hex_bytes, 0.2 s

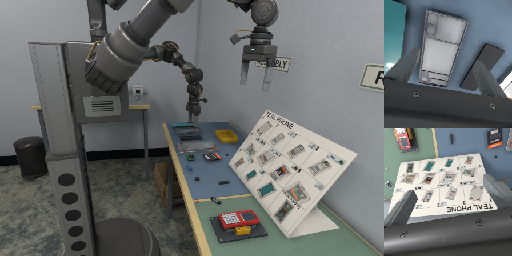R 210 101 702, 0 100 0, -35 0 94, 110. L 30 433 1238, 1 100 0, 36 0 -93, 88. Base. Camera 500, 2 35 93, 100 -6 0

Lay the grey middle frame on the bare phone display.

80080080080080080000081F76D807800800800330800800800
